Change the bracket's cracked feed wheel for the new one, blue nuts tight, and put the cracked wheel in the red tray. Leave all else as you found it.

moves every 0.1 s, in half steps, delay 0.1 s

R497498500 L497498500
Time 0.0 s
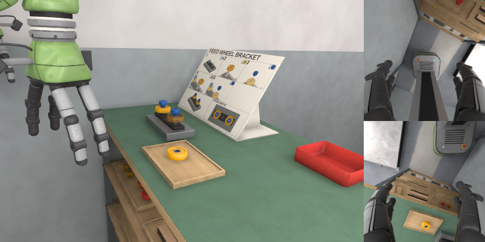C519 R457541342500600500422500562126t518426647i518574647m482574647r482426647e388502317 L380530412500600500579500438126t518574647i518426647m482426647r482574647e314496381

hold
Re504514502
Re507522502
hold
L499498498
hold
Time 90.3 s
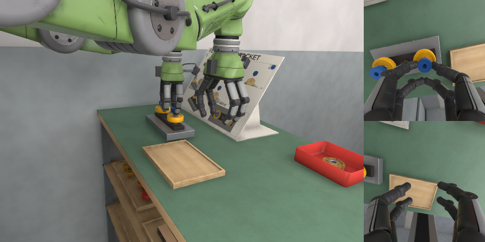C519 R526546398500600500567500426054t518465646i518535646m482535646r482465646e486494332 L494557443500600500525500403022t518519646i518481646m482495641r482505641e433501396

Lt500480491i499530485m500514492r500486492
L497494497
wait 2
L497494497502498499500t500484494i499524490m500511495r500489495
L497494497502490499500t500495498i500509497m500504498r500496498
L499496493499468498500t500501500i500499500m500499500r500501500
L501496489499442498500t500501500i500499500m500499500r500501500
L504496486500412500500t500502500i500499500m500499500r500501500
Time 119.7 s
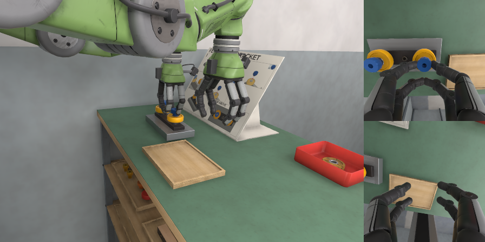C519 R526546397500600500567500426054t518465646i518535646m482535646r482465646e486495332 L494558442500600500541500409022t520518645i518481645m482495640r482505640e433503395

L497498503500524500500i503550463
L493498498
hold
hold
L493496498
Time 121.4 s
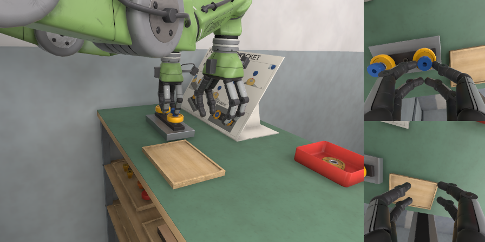C519 R526546397500600500567500426054t518465646i518535646m482535646r482465646e486495332 L493558442500600500529500404028t519522645i518478646m482491641r482509640e432502395

L495456494t500520501i500480501m500472504r500528504
L487442487500498500500t500512500i500486501m500480502r500520502
L466442471500494500500t500503500
L446450451498492501500i500498500
L435460442498492501500
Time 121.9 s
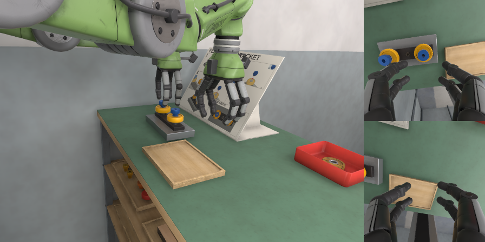C519 R526546398500600500567500426054t518465646i518535646m482535646r482465646e486495332 L491547440501600500531500405070t519544646i518457647m482459647r482541646e430500393

L436466443498492501500m500499500
L448474454500492503500r500501500
L465482469500494503500
L482492481
hold
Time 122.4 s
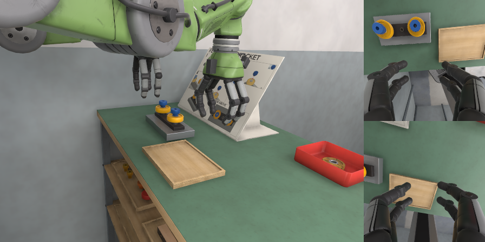C519 R526546397500600500567500426054t518465646i518535646m482535646r482465646e487495332 L477538427501600501538501407070t519543646i518457647m482458647r482543646e417500383

hold
hold
hold
L496498498
hold
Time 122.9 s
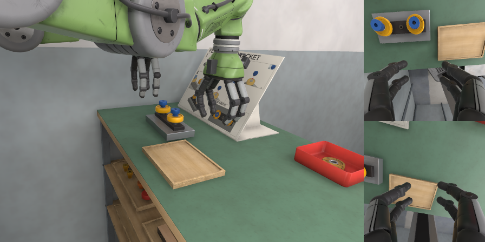C519 R526546398500600500567500426054t518465646i518535646m482535646r482465646e487495332 L476538427500600500538500407070t519543646i518457647m482458647r482543646e417500383

hold
hold
hold
hold
hold
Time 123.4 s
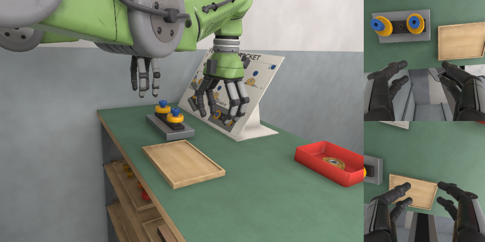C519 R526546398500600500567500426054t518465646i518535646m482535646r482465646e487495332 L476538427500600500538500407070t519543646i518457647m482458647r482543646e417500383

hold
hold
hold
hold
hold
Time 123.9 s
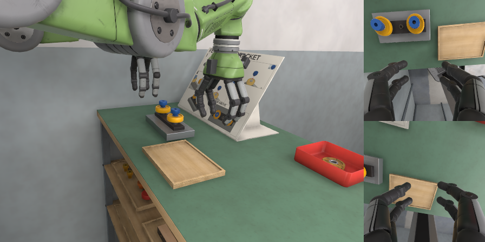C519 R526546398500600500567500426054t518465646i518535646m482535646r482465646e487495332 L476538427500600500538500407070t519543646i518457647m482458647r482543646e417500383

done
